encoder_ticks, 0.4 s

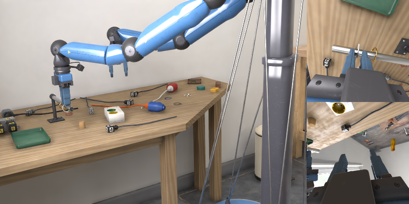R joints -21 49 53 46 -110 88, 562 130 220, -43 56 -71, -80 -60 0, 54. L joints 13 51 47 0 -98 47, 688 357 137, -1 0 -100, 87 -50 -1, 16. Torso joints 670. Base. Camera -458 1621 573, 48 -84 -27, -87 -48 -5
1811,2608,2656,2575,793,3049,54,2197,2629,2578,2047,933,2584,16,670,0,0,2048

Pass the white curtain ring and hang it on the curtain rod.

1811,2608,2656,2575,794,3049,54,2210,2643,2636,2049,864,2571,56,670,0,0,2048
